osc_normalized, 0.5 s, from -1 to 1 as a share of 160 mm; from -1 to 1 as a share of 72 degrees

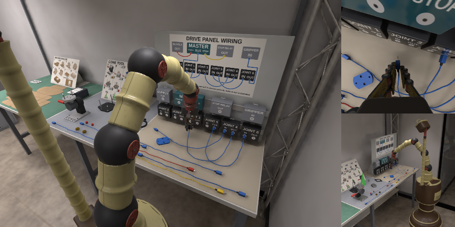R 645 185 90, 16 11 -98, 55 -83 0, 13. Base. Camera -60 -323 736, 62 58 -54, 67 -74 -3

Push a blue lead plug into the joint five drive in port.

[0.227, -0.422, -0.015, -0.003, 0.001, -0.235, 1.00, 0.000, 0.000, 0.000]
